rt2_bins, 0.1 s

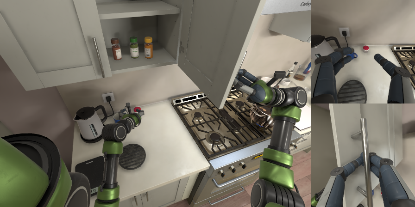R 620 10 652, 3 94 34, 100 -3 0, 0, tips 0 -5 144, 12 3 146, -12 3 146. L 577 414 336, 72 55 -42, 60 -80 0, 53, tips 0 35 145, 12 -35 147, -12 -35 147. Camera 110 38 914, 67 33 -66, 44 -90 0

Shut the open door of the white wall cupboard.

0 128 128 128 128 128 128 255 128 128 128 128 128 128 128 128 128 128 128 128 128 128 128 146 128 128 128 128 128 128 128 128 128
